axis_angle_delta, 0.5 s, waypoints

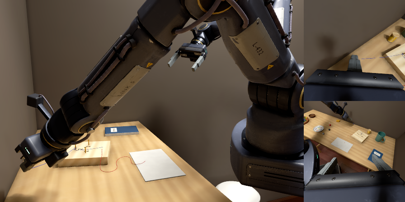R 410 -138 1102, 28 71 -64, 96 -26 13, 110. L 579 470 881, 76 2 -65, 3 -100 0, 0. Camera 95 804 1119, 43 -89 -17, -90 -43 0

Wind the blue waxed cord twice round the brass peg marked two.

right position: 0.0 0.0 0.0; rotation: 0.32 -0.95 0.03 0.1
left position: 0.0 0.2 -5.9; rotation: 0.40 -0.91 0.07 0.5
